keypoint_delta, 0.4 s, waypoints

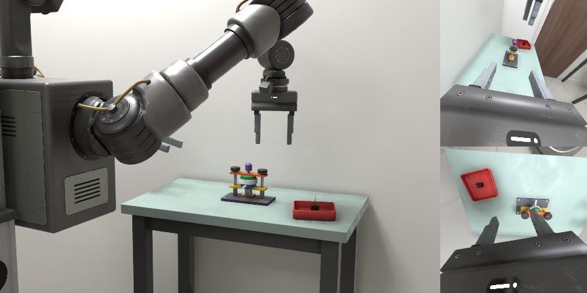R 135 203 1360, 0 100 1, -99 0 12, 67. L -133 246 1514, 89 26 -37, -38 0 -92, 70. Base. Camera 379, 0 16 99, 100 -1 0

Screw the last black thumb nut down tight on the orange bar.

R520476453509501544492501454 L500500500
